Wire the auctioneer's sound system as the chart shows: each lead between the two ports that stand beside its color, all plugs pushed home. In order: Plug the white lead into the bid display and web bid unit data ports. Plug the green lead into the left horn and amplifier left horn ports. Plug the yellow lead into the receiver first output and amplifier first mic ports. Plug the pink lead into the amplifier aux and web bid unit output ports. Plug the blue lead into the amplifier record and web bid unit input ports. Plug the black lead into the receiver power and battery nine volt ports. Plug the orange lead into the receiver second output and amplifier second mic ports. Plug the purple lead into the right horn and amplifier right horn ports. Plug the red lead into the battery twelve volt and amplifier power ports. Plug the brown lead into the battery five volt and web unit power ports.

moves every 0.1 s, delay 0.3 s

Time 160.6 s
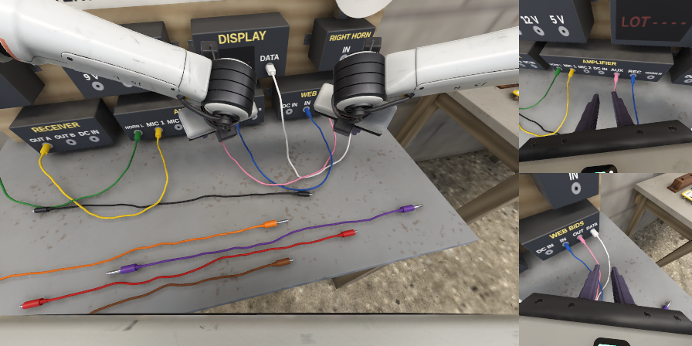C554 R556591351535577554584500445028e599513292 L469591348468577556587500550030e423510297 E500554

R512494476500519500500 L487495489500492501500
R511494476500518499500 L486494493500493501500
R510494476499518499500e495492500 L485494497499493500500
R510495476499518500500e493485498 L485495501500493500500
R510495476500519500500e494484497 L485495502500493500500
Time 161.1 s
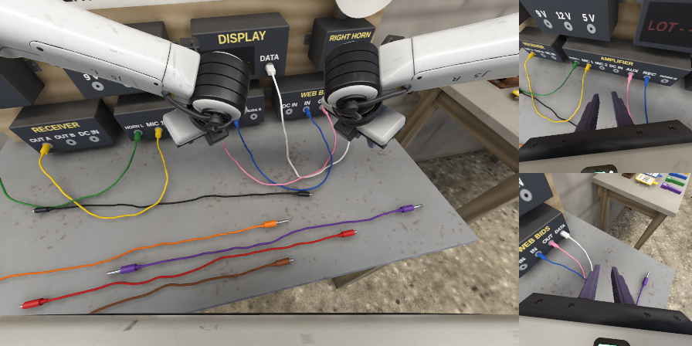C554 R562587338551577538559501419028e596512293 L462588341460576551579500562030e420507296 E500554

R510495475500519500500e494484496 L485495503500493500500
R510495475499518500500e498487495 L484495504500493500500
R510495475499518500500 L483495503500493500500
R510495475500519500500e504496496 L484495503500493500500
R509495476500519500500e501489494 L485494504500493500500
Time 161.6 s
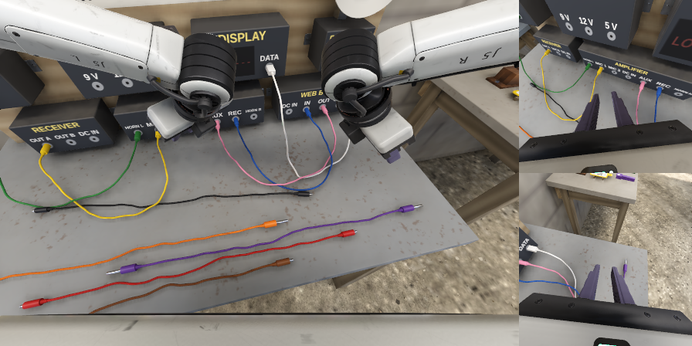C554 R568584325562577518527500404028e593505292 L454585341454577545570500572030e417506294 E500554

R509495475499518500500e502489493 L485494504500493500500
R508494475500518500500 L484495503500493501500
R509495475500518500500 L485495503500493501500
R509495475499518500500 L485494503500493500500
R508495475499519500500 L484495503500493500500
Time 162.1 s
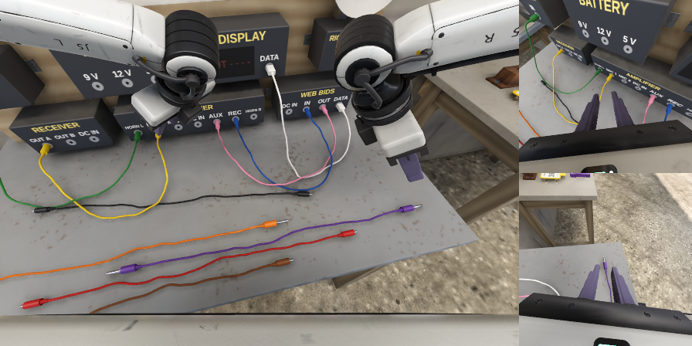C554 R574582311564577495492500400028e595500288 L445582343449577538559500580030e413506292 E500554

R507495476500519500500 L484495503500494500500e496496496
R507495478500517500500 L486495503500494500500
R506495480499515500500 L488495503500494500500
R504497485499511500500 L491497502500496500500
R503498491500507499500 L494498501500498500500
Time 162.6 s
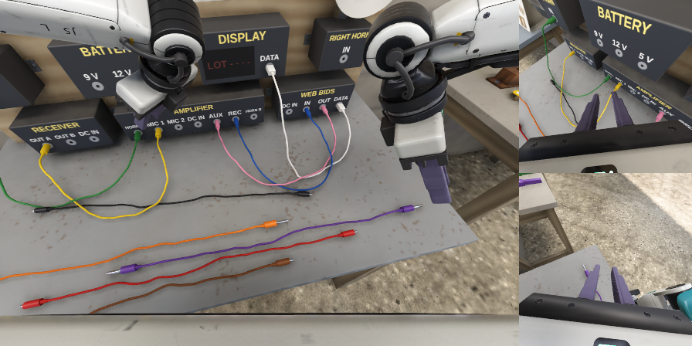C554 R578579297558577473458500409028e602500283 L436579344444577531548500588030e410505291 E500554

R501499496
R500500499
hold
hold
B500500503
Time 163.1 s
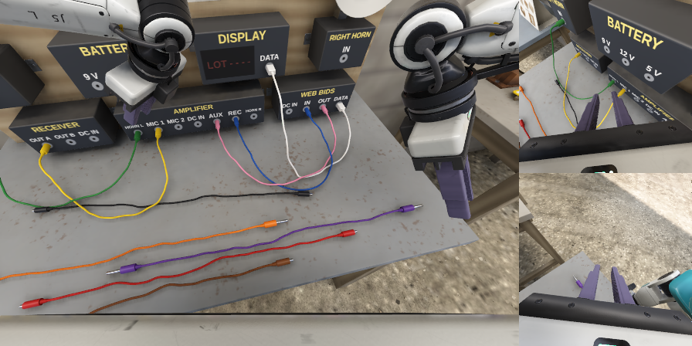C554 R581577290553577463442500418028e607500280 L432577345442577527542500591030e409504290 E500554

B500500513
L499500500500499500500 B500500527
B500500541
L498501500 B500500553
R499500500 B500500562
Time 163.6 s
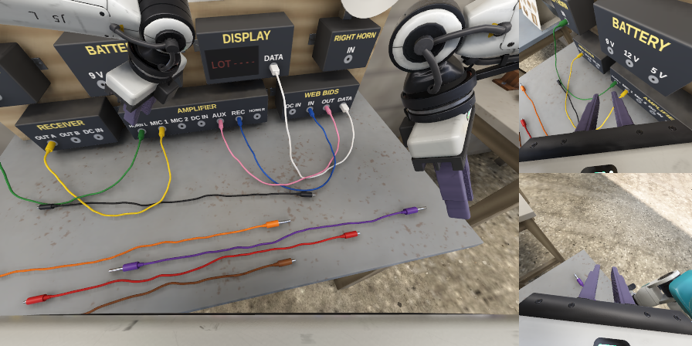C554 R580577290553577463442500418028e607500279 L432577345442577527542500591030e410504291 E500554

L499500499 B500500567
B500500571
R500500501 B500500572
B500500570
R500500500 B500500564
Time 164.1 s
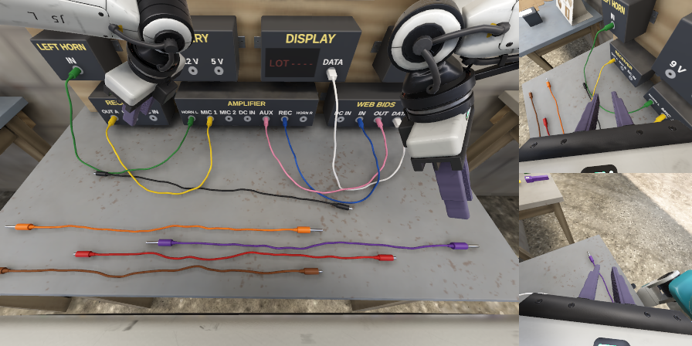C554 R580577290553576463442500418028e608500277 L431577345442577527542500591030e411504292 E500554

B500500556
B500500545
L501500500 B500500533
R501500499 B500500520
L501500501
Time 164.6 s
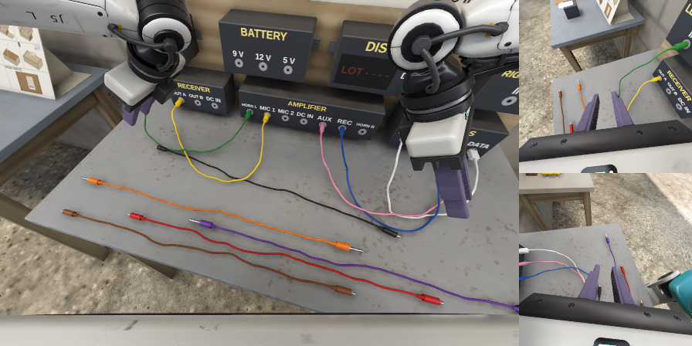C554 R580577290553576463442500418028e606500280 L432577345442577527542500591030e409504290 E500554

R501500499 L502500501
hold
hold
hold
R500504500 L501504504
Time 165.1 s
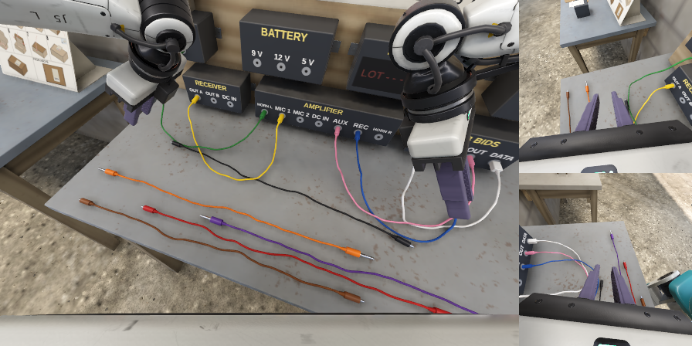C554 R581577290553576463442500418028e607500280 L432577345442577527542500591030e409504290 E500554

R500508501 L503508509
R499515501 L505515517
R499521502 L506521523
R499526502500499500500 L507526527
R499529502 L508528528
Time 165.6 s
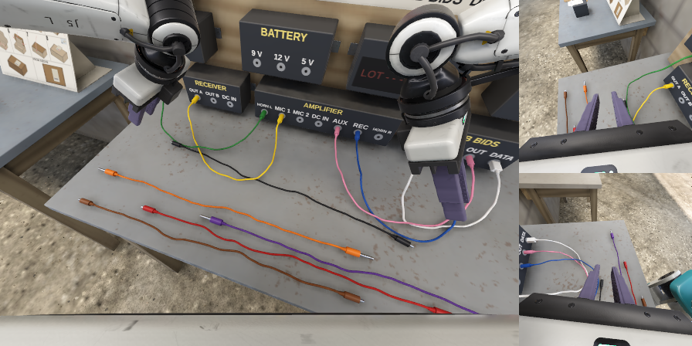C554 R580579290553577463442500418028e607501281 L433580348442577527542500591030e411506291 E500554

R499529502 L507529523501500500500
R499528501 L505528517
R499525501e495509508 L502525509
R500521501 L501521504
R500514500 L500514501500500500500
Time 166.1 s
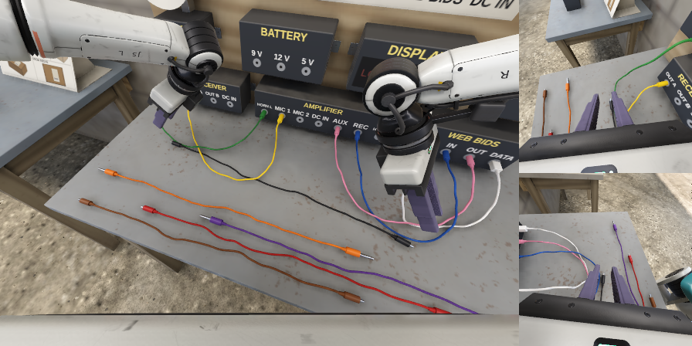C554 R580596291553576463443500418028e604509287 L437596362441577526541500591030e422518299 E500554

R500508499 L500508500
R500504500 L500503500
L500502500
hold
R500500500
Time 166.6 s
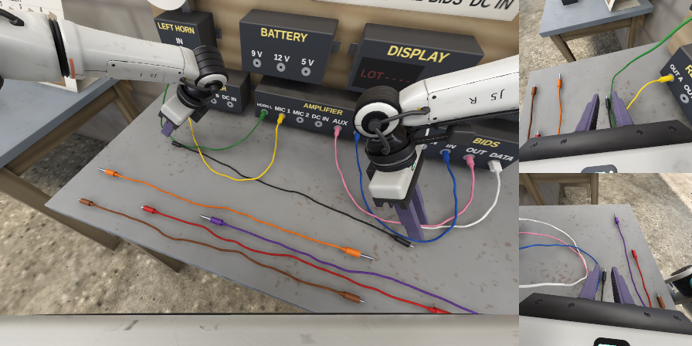C554 R580603291553576463443500418028e603512289 L437603363441577526541500591030e424522301 E500554

hold
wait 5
R505504495500500500497 L493505501500500500494
R510509489 L486510502
R512513486 L482513503500499500500
R513514485e514512493 L481513503
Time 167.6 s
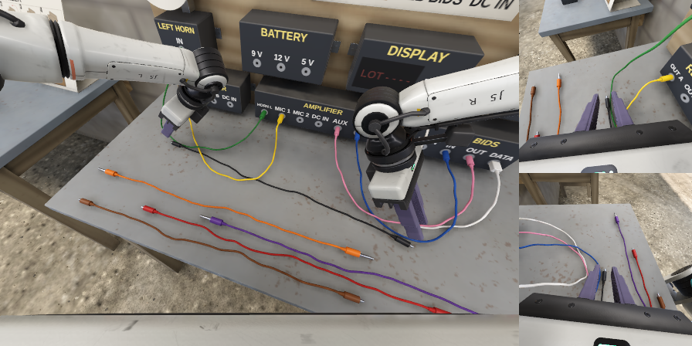C554 R580603291553577464443500418028e603513289 L437604363441577526541500591030e424522301 E500554

R513513486e517516491 L481513503
R511512488e514513492 L484512503
R507514493500499500500 L490514502
R503516497 L496516501
R501514499 L499514501
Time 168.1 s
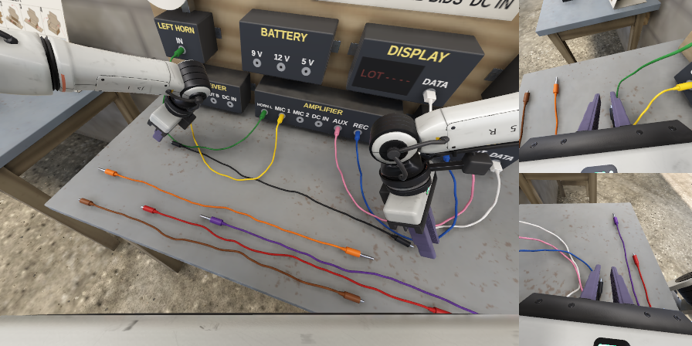C554 R587610283553577463443500418025e610517286 L427610365441577526540500592024e419525300 E500554

R501511501e500511502 L500511501
R501507501e504512499 L501506502
R501503502e504509498 L502503503
R502501505 L505501506
R501500507 L508501507
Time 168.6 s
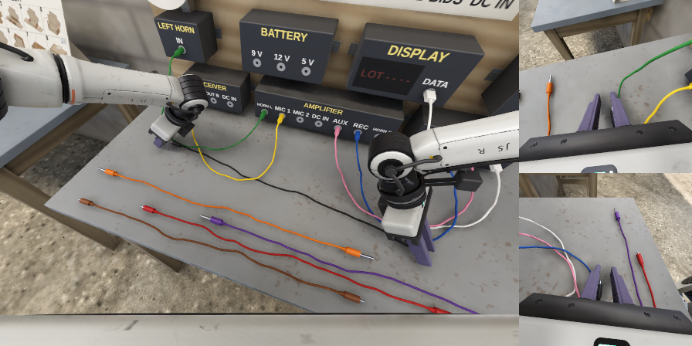C554 R589617282553576464444500417025e611523286 L425618366441577526540500592024e419530300 E500554

R495500508 L510500502
R489500507 L511500495
R485500508 L514500491
R485500509 L515500491
R486500508 L514500492
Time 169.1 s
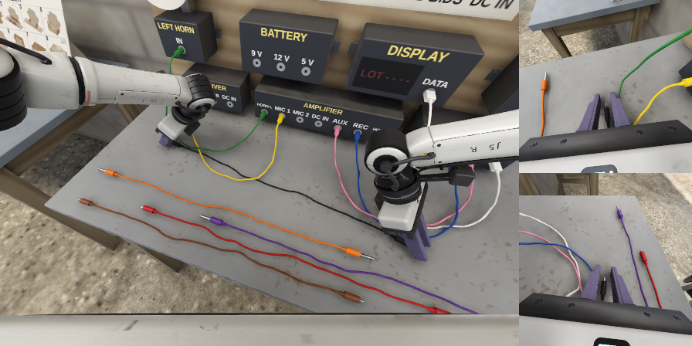C554 R587618285553576464444500417025e611525286 L428618367441577526540500592024e422532301 E500554

R489501507 L512500494
R492501505 L509501496
R495501504 L506501498
L503501499
hold
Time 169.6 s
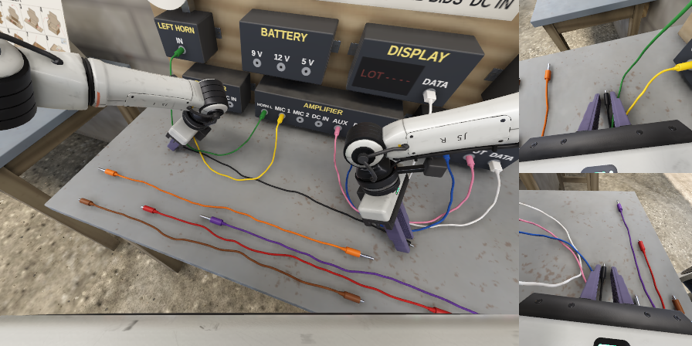C554 R580618289554576464444500417025e604526291 L436618363441577526540500592024e425531302 E500554

hold
R500500500500500500476 L501501499500500499476
hold
hold
hold
L500501501
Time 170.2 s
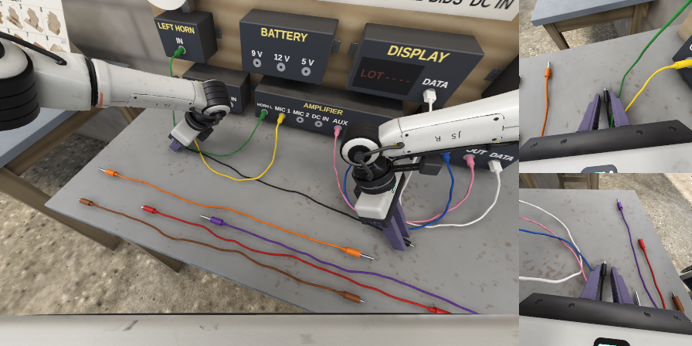C554 R579618290553576464444500417025e603527292 L437618363441577526540500592024e426531302 E500554

hold
hold
hold
R499495501 L501496500
R497488502 L502489499500500500500
R495478502 L502477496
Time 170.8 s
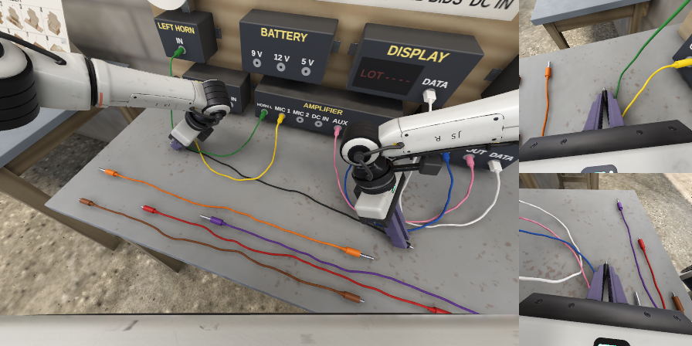C554 R579618290553576464444500417012e603527292 L437618363441577526540500592012e426531302 E500554

R494470501500498500500 L503469492500501500500
R494466497501495500500 L500465484500503500500
R494465493501493500500 L496465476499506500500
R493467490501491500500e498478495 L492466468499508500500
R493468487500489500500 L489468463500509501500e468470480
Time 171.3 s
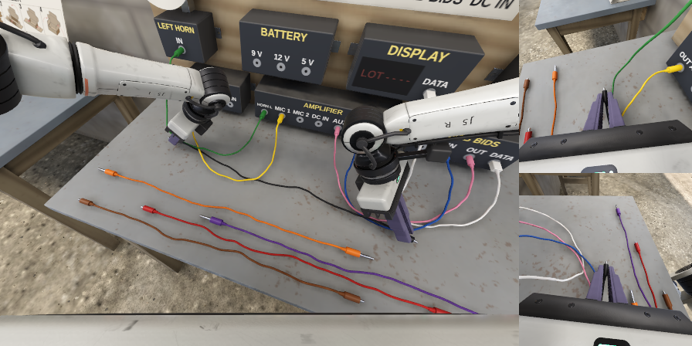C554 R577609291554577465445500416012e603522291 L438609361442577526541500591012e424525301 E500554

R494468485500487500500e495476494 L487469462500509501500e467472476
R494469486501487500500e492469492 L487469462499509500500e467477474
R491472492501488500500e487467493 L490472467499510500500e471482475
R487475499501487500500e482467494 L494477475499511501500
R482481512501485500500e478475499 L501484490499512501500
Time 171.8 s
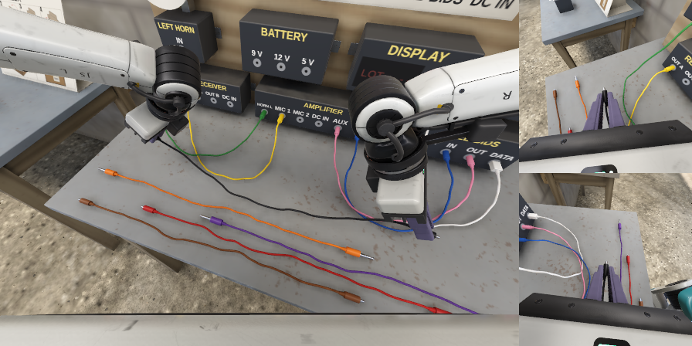C554 R574591285559578478462502407012e603509288 L434591343447576536555499583012e407509291 E500554

R476487524502484501500e472479502 L507491505499512500500
R472492534502483501500e469482504 L512497516500513500500
R470494539502483501500e471490506 L515499521500514500500
R468494541502482501500e475497508 L517500522500515500500
R468494541503482501500e477500508 L518500522500515500500
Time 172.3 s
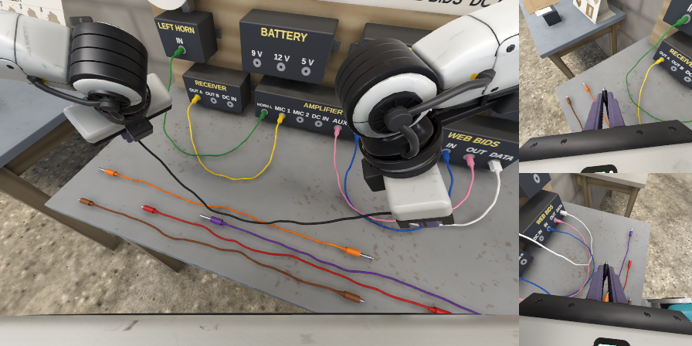C554 R565578288562579497489505401012e592494286 L433580334456577546572500569012e396503281 E500554

R468494540503482501500e479500507 L517500522501515500500
R468495540503482501500e482501506 L517500522500515499500
R467495541503482501500e483502505 L517501522500514499500
R467494541503482501500 L517502521500514500500
R467494540503481501500 L517506521501515500500
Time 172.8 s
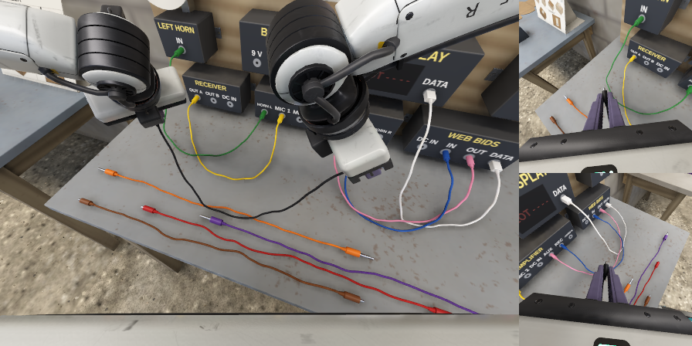C554 R548575310558579520522509403012e577491290 L442580346470577557588501547012e396504282 E500554

R466494540502481502500 L517511521501515499500
R466494540502482501500 L516516520500514500500
R467494540503482501500 L517518520500514500500
R466494539503482502500 L517519521500515500500
R466494539503482502500 L517519520500515499500
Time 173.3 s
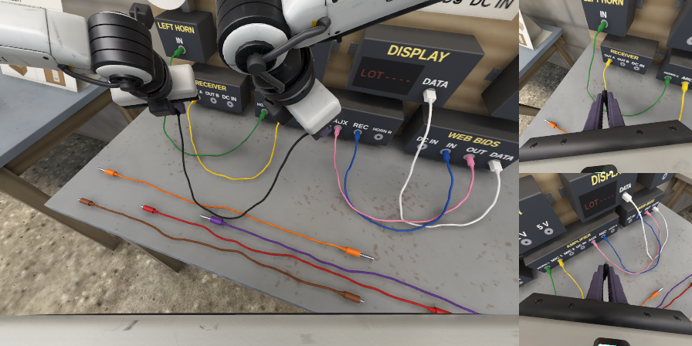C554 R529572332545579542554513417012e568493293 L451582358487577563598500521012e396507284 E500554

R466494539503482501500 L517519520501515499500
R465494539503481501500 L517519520501514500500
R466494538503482501500 L517519520500514500500
R468495537503483502500 L517519520500514499500
R474498536502485501500 L515518520500511499500e513510510
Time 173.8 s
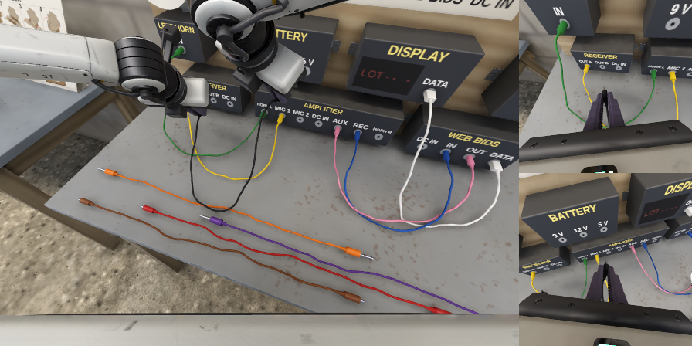C554 R510568354527577557578517440012e561497295 L461593370505577564600500492012e399515288 E500554

R482502533502489501500 L513517520500508500500
R493506528501493501500 L511515520501505500500
R501510522 L508513519501502500500
R504508514 L505508514500501500500
R503504507 L503504507
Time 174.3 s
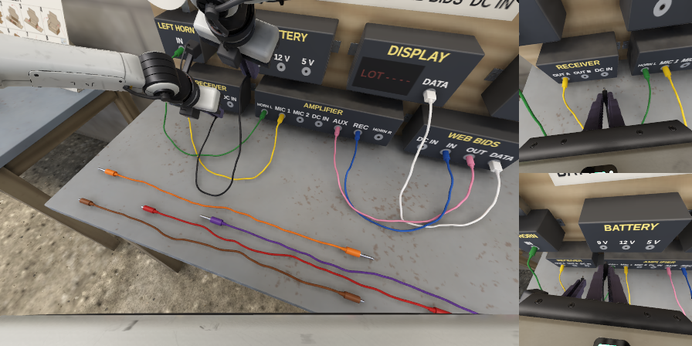C554 R494567373508575566592520466012e556504298 L469603381519577561595500470012e405521294 E500554

R501502504 L501501503
R501501502 L501501502
R501501501
hold
hold
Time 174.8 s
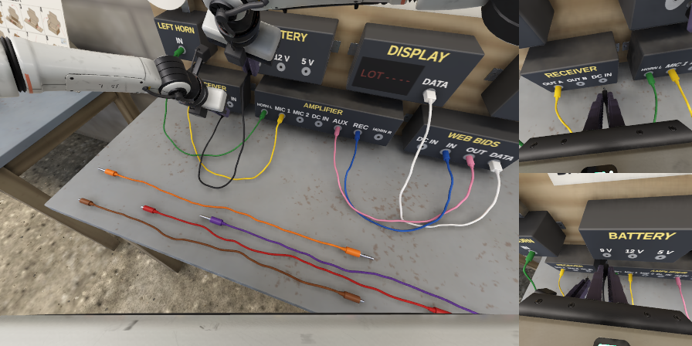C554 R494570381506575566593520468012e555508300 L472608387521577561595500468012e411525297 E500554

R501500503 L501499503
R502499506501500501500 L502499507
R502499507 L502499509
R503499507 L502499509
R502500507 L503499508501500500500
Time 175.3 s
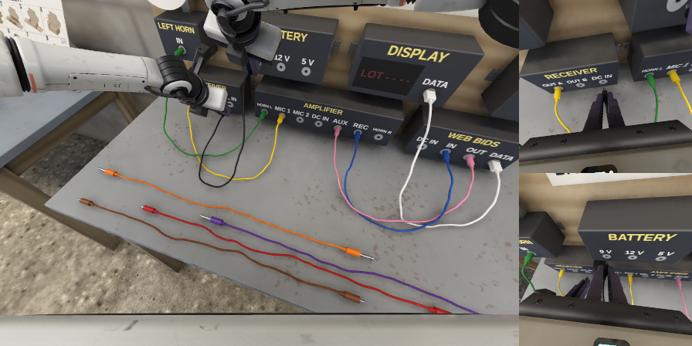C554 R495570382506575566593520468012e555508300 L472608389521577561595500468012e411525297 E500554

R502500508 L503499507
R502500507 L502500507
R503500507 L502500507
hold
hold
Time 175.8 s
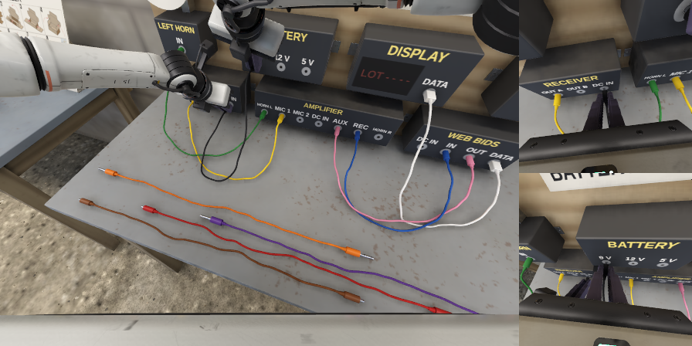C554 R496570386505575566593521469012e555509301 L474607393521577561595500468012e415527299 E500554

R504500509 L503499508
R505499513502500499500 L504499512502500499500
R506499516503500499500 L505499515503500499500
R507498517 L506498516503500499500
R507498516504501500500 L505497515
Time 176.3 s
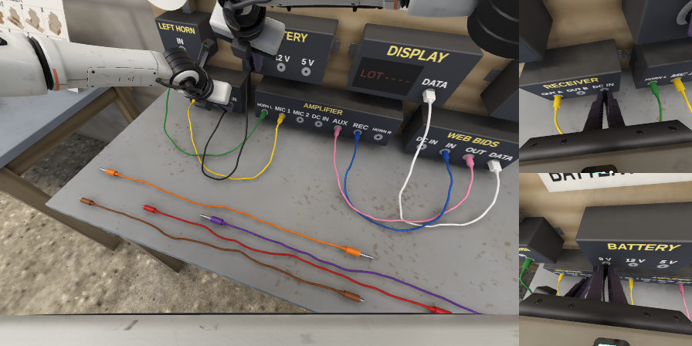C553 R497570387505576565593521469012e555510301 L474607395520577560595500468012e416528300 E500554

R506498516 L505498515504500498500
R507498516 L506498515
hold
R507498515 L506498514
R504499508502500500500 L504498508503501499500
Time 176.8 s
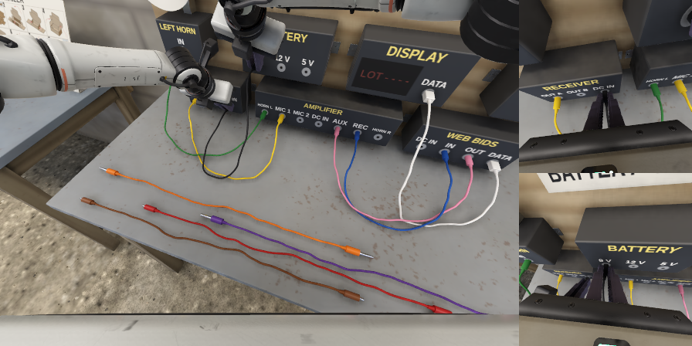C553 R497570389506575566593520469012e554511302 L474608396520577560595500468012e418529301 E500554

R502499501501500500516 L502499501502501499516
R501500500 L501499500501500499500
R501500500
hold
L499501500
hold
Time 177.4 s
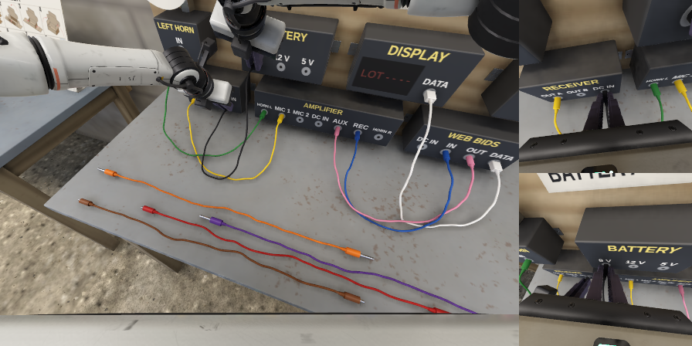C554 R496570387505575566593521469012e555510301 L474607394520577560595500468015e417528299 E500554

R500499499 L499499499
R500496496 L499496496
R499492491500500500504 L497492492500500500504
R498487482500501500500 L493486484500499500500
R499485474500503500500 L489481478500498500500
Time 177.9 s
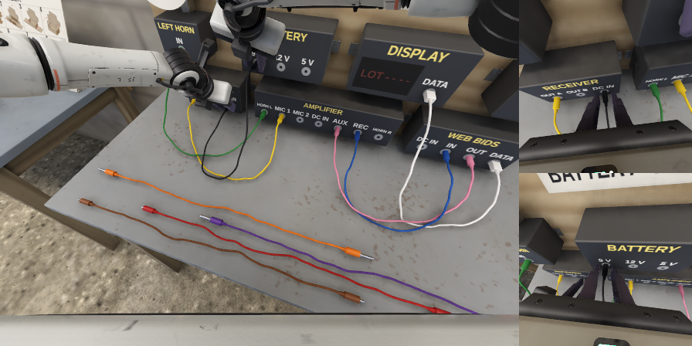C554 R497570387506575566593521469028e555510301 L474607394521577561595500468028e416528299 E500554

R505490467499507500500 L483481475500494500500
R511497463498510500500 L477484474500490500500e480480486
R515505460497514499500 L472487474500486500500
R518511457497517499500 L469490474499483500500
R520513456497518498500 L468491475499482500500
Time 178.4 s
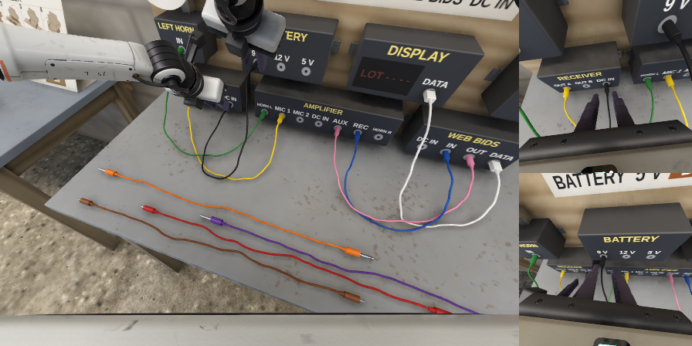C554 R497564376509575566591521464032e558503298 L469599385518576562596500473032e407520295 E500554

R521514457497518498500 L468491475499482501500
R521514456497518499500 L468492474499482501500
R520514456497519499500 L467492474500482500500
R520513456496519499500 L467491474500482500500
R519514455496518499500 L468491475499481500500
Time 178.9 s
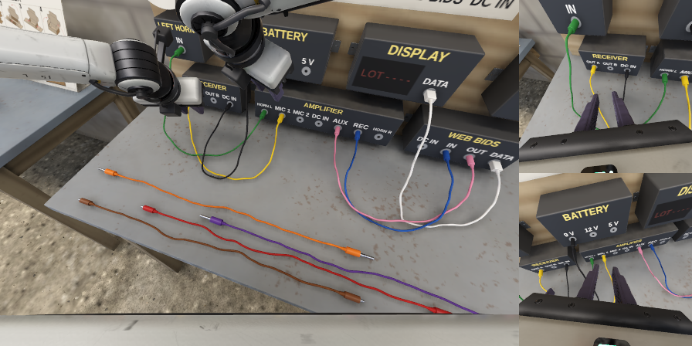C554 R507569352529577557576517438032e559498296 L453593371498576564600500503032e397513287 E500554

R520514457497518498500 L469493476499481500500
R521514459497518498500e495494497 L469496477499482501500e494494492
R521513462496519499500e496489494 L470499481499482501500e497495495
R522512466497519499500e500495497 L472501484500482500500e498499498
R523513469497518499500 L473503486500482500500
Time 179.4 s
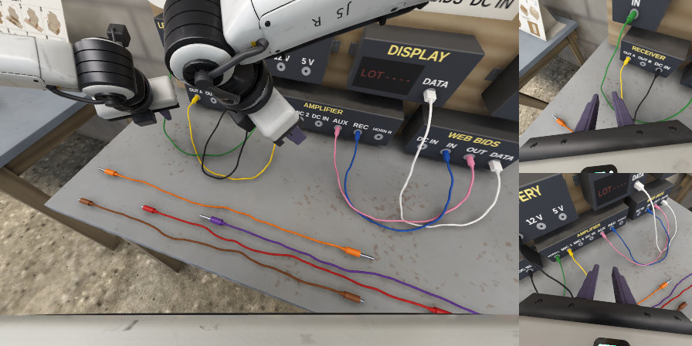C554 R519576328547578540551513415032e558498296 L435588356477577560593499537032e390511280 E500554

R524513470497518499500 L474505487499482501500
R524513470497518499500 L474506487499482501500
R523513470497518499500 L475505487500482500500
R522512470497518499500 L475505487500482500500e495508499
R522512469497518499500 L474505487500482500500e494513499
